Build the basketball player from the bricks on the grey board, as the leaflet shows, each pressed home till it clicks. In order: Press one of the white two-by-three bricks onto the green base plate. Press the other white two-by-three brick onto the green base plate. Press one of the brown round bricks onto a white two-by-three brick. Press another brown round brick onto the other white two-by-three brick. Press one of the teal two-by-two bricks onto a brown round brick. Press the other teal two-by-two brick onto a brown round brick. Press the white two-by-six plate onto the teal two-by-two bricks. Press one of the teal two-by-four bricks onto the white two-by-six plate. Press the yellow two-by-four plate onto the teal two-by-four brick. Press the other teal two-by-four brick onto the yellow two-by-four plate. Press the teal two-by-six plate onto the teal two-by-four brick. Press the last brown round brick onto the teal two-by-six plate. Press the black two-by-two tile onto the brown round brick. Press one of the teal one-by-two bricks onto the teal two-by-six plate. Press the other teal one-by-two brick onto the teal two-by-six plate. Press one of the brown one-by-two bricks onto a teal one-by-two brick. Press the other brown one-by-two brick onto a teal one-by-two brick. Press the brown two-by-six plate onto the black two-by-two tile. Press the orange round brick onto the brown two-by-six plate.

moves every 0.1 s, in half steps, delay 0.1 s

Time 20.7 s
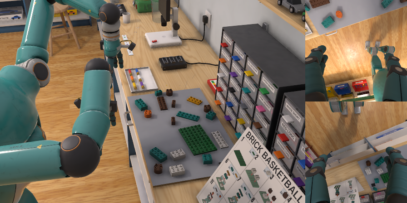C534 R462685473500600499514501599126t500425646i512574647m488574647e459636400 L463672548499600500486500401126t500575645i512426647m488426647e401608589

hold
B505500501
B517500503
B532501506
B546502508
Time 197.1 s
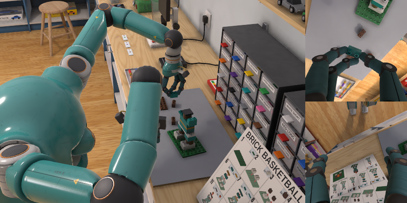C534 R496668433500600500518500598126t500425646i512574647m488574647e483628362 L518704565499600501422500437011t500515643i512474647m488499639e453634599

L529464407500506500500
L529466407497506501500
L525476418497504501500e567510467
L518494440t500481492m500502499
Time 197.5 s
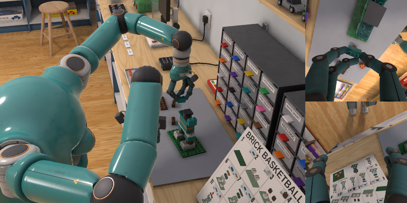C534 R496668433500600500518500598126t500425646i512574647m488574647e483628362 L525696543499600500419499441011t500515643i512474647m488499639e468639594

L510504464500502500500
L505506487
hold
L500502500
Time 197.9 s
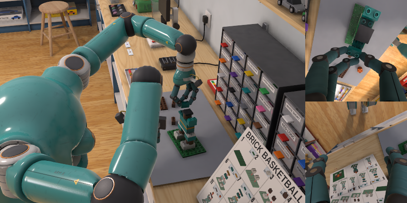C534 R496668433500600500518500598126t500425646i512574647m488574647e483628362 L527696536499600500419499442010t500515644i512474647m488500639e476640590

hold
L498500499501500498500
L495502497502498492500i500535485
L491504495500496487500
L489506494500496487500
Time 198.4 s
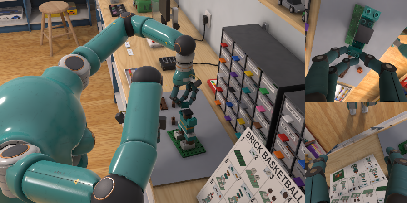C534 R496668433500600500518500598126t500425646i512574647m488574647e483628362 L526696536501600501419501441010t500515644i512475647m488500639e475640591

L491506495501496489500
L495504497501498494500
L498504499
L500506500
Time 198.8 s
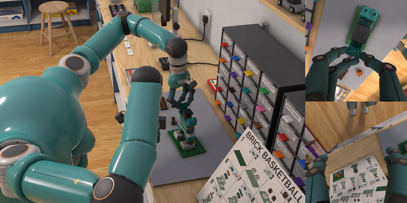C534 R496668433500600500518500598126t500425646i512574647m488574647e483628362 L525697535509600502421508439010t500515644i512475647m488500639e472640592

L500506500
hold
hold
L500502500
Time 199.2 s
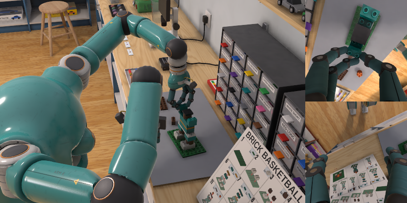C534 R496668433500600500518500598126t500425646i512574647m488574647e483628362 L525698535509600501421508439010t500515644i512475647m488500639e472640592

L501504498
L501504498
L500504500
L500506500
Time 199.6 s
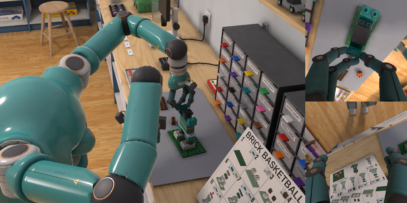C534 R496668433500600500518500598126t500425646i512574647m488574647e483628362 L525699535509600501421508439010t500515644i512475647m488500639e473640592

L500506500
L500508500
L499510502
L499512502
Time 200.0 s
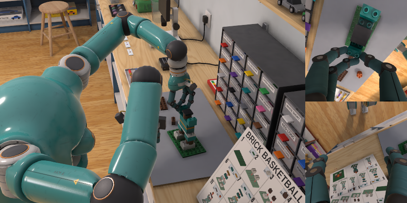C534 R496668433500600500518500598126t500425646i512574647m488574647e483628362 L525700535509600501421508439010t500515644i512475647m488501639e473640592

L499512502
hold
hold
L499506502t500482492i500535484m500499500
L500504500
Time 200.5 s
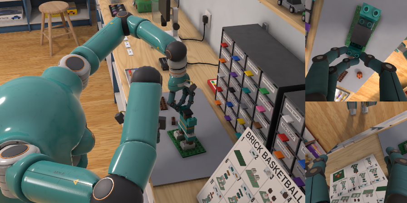C534 R496668433500600500518500598126t500425646i512574647m488574647e483628362 L525701535510600501421508439010t500515644i512475647m488501639e472641592

hold
hold
L500500500
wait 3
L500500500
hold
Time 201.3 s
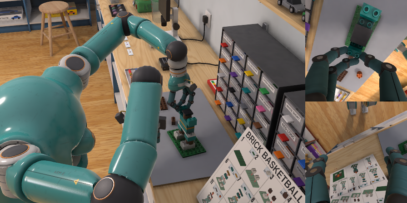C534 R496668433500600500518500598126t500425646i512574647m488574647e483628362 L525700535509600501421508439011t500515644i512475647m488500639e473641592

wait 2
Lt500488495i500525490
Lt500496499i500508498
Lt500501500i500499500m500499500
Lt500502500i500498500m500497500
Lt500503500i500497500m500496501
Lt500505500i500497500m500494502
Lt500511500i500493499m500481505
Lt500510501i500496499m500479506
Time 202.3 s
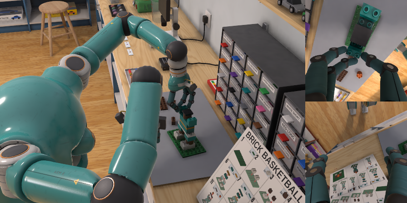C534 R496668433500600500518500598126t500425646i512574647m488574647e483628362 L525700535509600501421508439019t500519644i512471648m488496640e473641592

Li500500499m500482505
Li500504500m500489503
L499496502i500504500m500494501
L497484505500496500500t500501500m500496501
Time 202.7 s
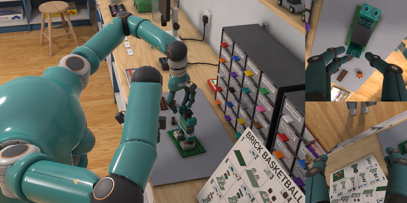C534 R496668433500600500518500598126t500425646i512574647m488574647e483628362 L525700535509600501421508439040t500529645i512469647m488475646e473641592

L496472512500490500500
L492472528499474502500
L486482544498458504500
L480494559497446505500
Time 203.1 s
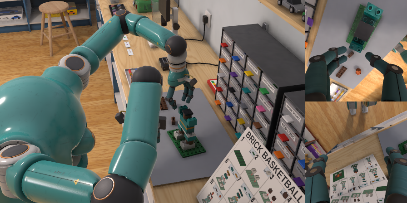C534 R496668433500600500518500598126t500425646i512574647m488574647e483628362 L524696537509600502424508435041t500530645i512471647m488472647e470639593

L481506567497438505500
L482528560498434504500
L486548547498434504500
L490564531495436504500
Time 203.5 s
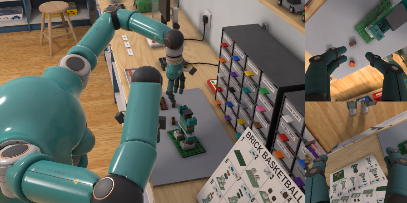C534 R496668433500600500518500598126t500425646i512574647m488574647e483628362 L520696550505600503457505410041t500530645i512471647m488472647e460636597

L495570518495436504500
L498570508496438503500
L501562503497446501500
L500550500497462501500
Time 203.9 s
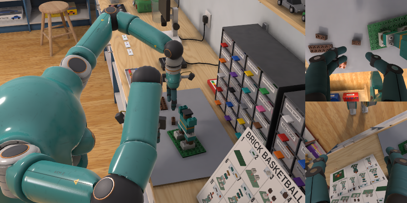C534 R496668433500600500518500598126t500425646i512574647m488574647e483628362 L518710555500600502504502400041t500530645i512471647m488472647e459638598

L500536500498478499500
L500520500
hold
hold
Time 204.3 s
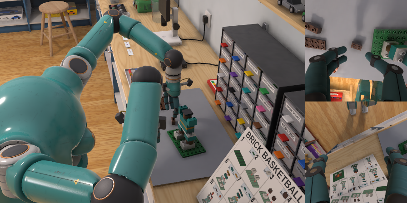C534 R496668433500600500518500598126t500425646i512574647m488574647e483628362 L518720556500600500529500404041t500530645i512471647m488472647e460641598

L500502500
L499512497
L499526497
L499538497
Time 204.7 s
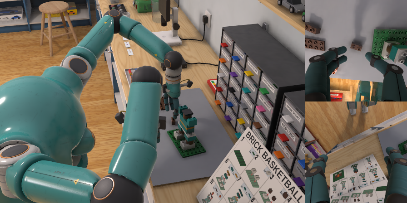C534 R496668433500600500518500598126t500425646i512574647m488574647e483628362 L518721555500600500528500404041t500530645i512471647m488472647e461641598

L500540500
L500534500
L500524500
L500512500
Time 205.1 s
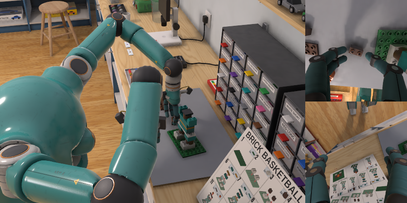C534 R496668433500600500518500598126t500425646i512574647m488574647e483628362 L518729555500600500528500404041t500530645i512471647m488472647e463644598

L500504500
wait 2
Lt500492500i500509500m500509500
Lt500488500i500512500m500512500
Lt500488500i500512500m500513500
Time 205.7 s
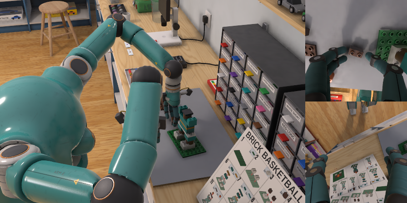C534 R496668433500600500518500598126t500425646i512574647m488574647e483628362 L518730555500600500528500404038t500528645i512473647m488473647e463644598

Lt500497500i500502500m500501500
Lt500491496i500508496m500505497
Lt500481491i500517493m500512494
Lt500474487i500523490m500518492
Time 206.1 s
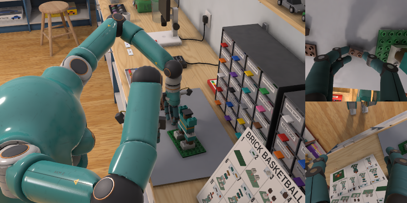C534 R496668433500600500518500598126t500425646i512574647m488574647e483628362 L518730555500600500528500404025t500522646i512478648m488482647e463644598

Lt500477489i500525490
L500490500500502500500t500478490i500529489m500509497
L500468500t500481491i500532488
L500448500500514500500t500480491i500534487
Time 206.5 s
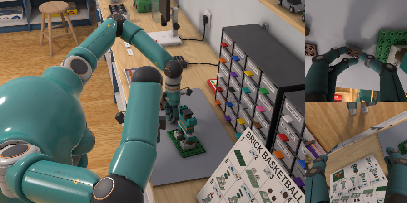C534 R496668433500600500518500598126t500425646i512574647m488574647e483628362 L518729555500600500528500404011t500515643i512474647m488499639e463644598

L498434499500532500500i500534486
L498422499500550500500
L500408500499560502500
L501400498499566502500
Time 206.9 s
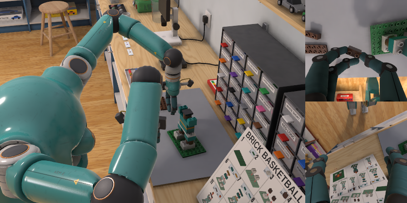C534 R496668433500600500518500598126t500425646i512574647m488574647e483628362 L518716555501600500507500400011t500515643i512475647m488500640e459640598

L502398492500568500500
L509408478502568501500e516488491
L519422456502568501500
L529448436499566502500
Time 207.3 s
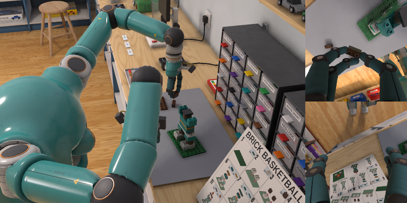C534 R496668433500600500518500598126t500425646i512574647m488574647e484628362 L519695553500600500458500409011t500515643i512475647m488500640e459636598

L533480425499562502500
L528504434502550501500
L519518456500532500500
L509520478500514500500
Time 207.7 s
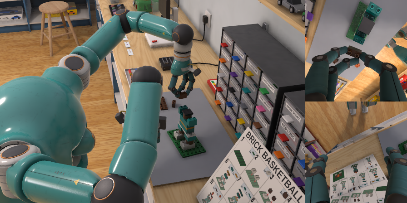C534 R496668433500600500518500598126t500425646i512574647m488574647e484628362 L525689539499600500423499436011t500515643i512475647m488500640e473639591

L504512493500504500500
hold
hold
hold
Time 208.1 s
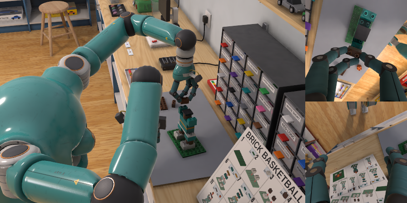C534 R496668433500600500518500598126t500425646i512574647m488574647e484628362 L526691536499600500419499441011t500515643i512475647m488500640e476640590

L493506496500496487500
L488512493501494476500
L489512494500494482500t500481491i500534485m500503498
L496510498
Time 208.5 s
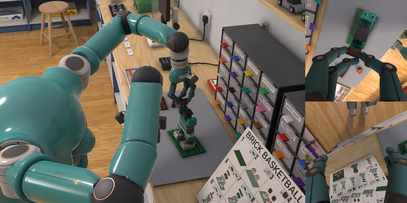C534 R496668433500600500518500598126t500425646i512574647m488574647e484628362 L525692535508600501421507440011t500515643i512475647m488500640e473639592

hold
Lm500501499
hold
hold
L500502500
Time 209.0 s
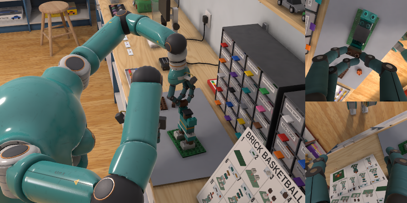C534 R496668433500600500518500598126t500425646i512574647m488574647e484628362 L525694535510599501422508439010t500515643i512475647m488501639e472639592

L500504500498502499500
L500504500
L500504500
L500506500
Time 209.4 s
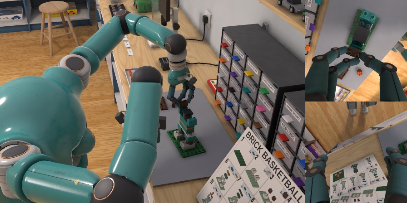C534 R496668433500600500518500598126t500425646i512574647m488574647e484628362 L525694535511599500421508439010t500515643i512475647m488501639e471639593

L500506500
L500508500
L499510502
L499512502
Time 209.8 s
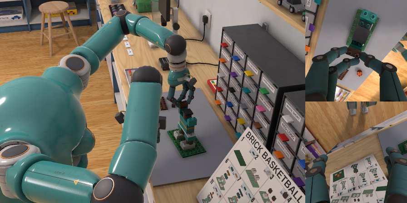C534 R496668433500600500518500598126t500425646i512574647m488574647e484628362 L525695535511599500421508439010t500515643i512475647m488501639e471640593

L497510501t500481492i500535484m500501500
L497510501
L499508502
L499506502
L500504500
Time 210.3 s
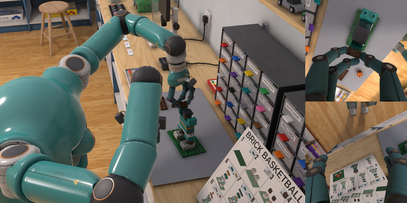C534 R496668433500600500518500598126t500425646i512574647m488574647e484628362 L525696535511599500421509439010t500515644i512475647m488501639e471640593

hold
hold
L500500500500500500500
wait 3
Lt500488496i500522492
Lt500498499i500504499
Lt500501500i500499500m500499500
Lt500502500i500498500m500497500
Lt500503500i500497500m500496501
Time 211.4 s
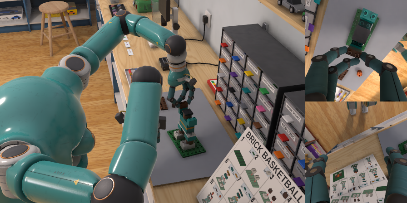C534 R496668433500600500518500598126t500425646i512574647m488574647e484628362 L525696535511599500421508439013t500517644i512473647m488501639e471640593

Lt500507501i500495500m500488503
Lt500512501i500493499m500477506
Lt500509501i500497499m500478506
Li500501499m500483504
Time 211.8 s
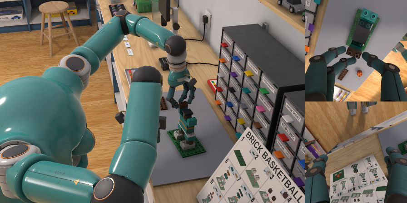C534 R496668433500600500518500598126t500425646i512574647m488574647e484628362 L525696535511599500421508439028t500524645i512469647m488490642e471640593

Lt500502500i500504500m500491502
L500496504m500495501
L498484512499496502500
L496484529499486502500
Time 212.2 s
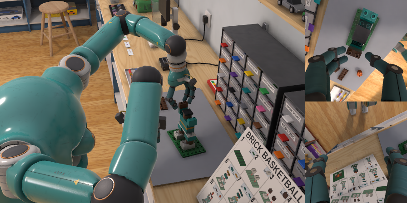C534 R496668433500600500518500598126t500425646i512574647m488574647e484628362 L525696535511599500421508439041t500529645i512470647m488473646e471640593

L494502554501470503500
L493524578500458504500
L493538587499452506500
L492544588499448506500m500499500
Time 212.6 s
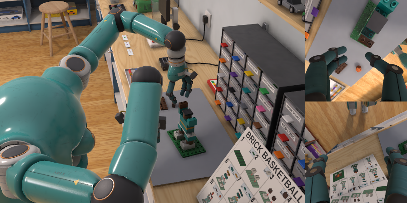C534 R496668433500600500518500598126t500425646i512574647m488574647e484628362 L524696546508600501434507425041t500529645i512471647m488472646e464638596

L494546589498446504500
L494546589498448504500
L492546588498448504500
L492548588497448505500
